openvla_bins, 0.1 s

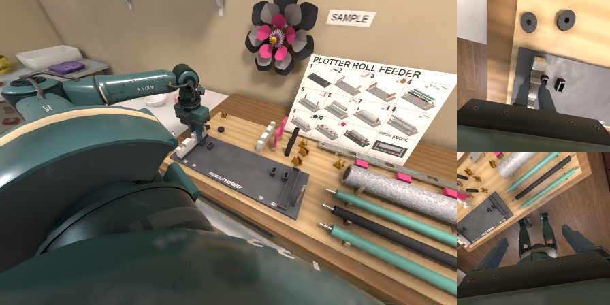R 278 -18 101, 0 71 71, 64 54 -54, 110. L -120 -64 611, 1 69 72, 87 36 -35, 18. Base. Head 50 45. Camera 1296, 0 -71 -71

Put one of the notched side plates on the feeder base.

128 128 128 128 128 128 255 128 129 129 127 128 128 0 128 128 128 128 128
